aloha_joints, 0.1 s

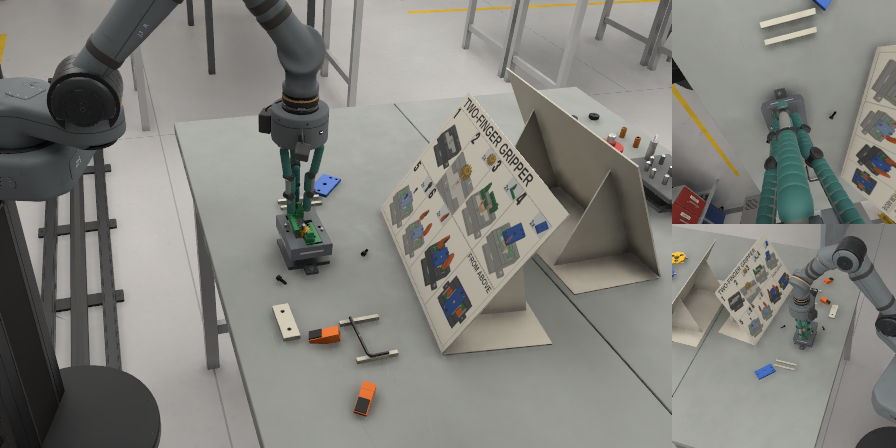R joints 22 -33 31 113 -10 42 -138, 543 11 85, 0 1 -100, 67 74 1, 19. Torso joints 791. Base. Camera 571 -1046 777, 4 82 -57, 100 -1 6
[0.376, -0.569, 0.534, 1.971, -0.175, 0.735, -2.412, 0.15, 0.791, 0.000, 0.000, 0.000]

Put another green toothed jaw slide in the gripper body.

[0.383, -0.580, 0.531, 1.997, -0.170, 0.690, -2.407, 0.08, 0.791, 0.000, 0.000, 0.000]
